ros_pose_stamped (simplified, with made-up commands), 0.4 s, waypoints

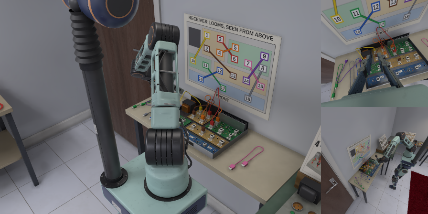R 508 455 226, 74 -8 -66, -7 -100 4, 23. Base. Camera -393 -520 991, 52 65 -55, 75 -66 -6
pose: {position: {x: 0.5079, y: 0.4546, z: 0.2259}, orientation: {x: 0.912, y: -0.023, z: 0.409, w: 0.032}}
gripper: {position: 0.0231}
base: {forward: 0.0000, left: 0.0000, turn_left: 0.000}

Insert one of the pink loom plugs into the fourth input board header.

pose: {position: {x: 0.5044, y: 0.4444, z: 0.2279}, orientation: {x: 0.920, y: -0.023, z: 0.389, w: 0.031}}
gripper: {position: 0.0301}
base: {forward: 0.0000, left: -0.0002, turn_left: 0.000}
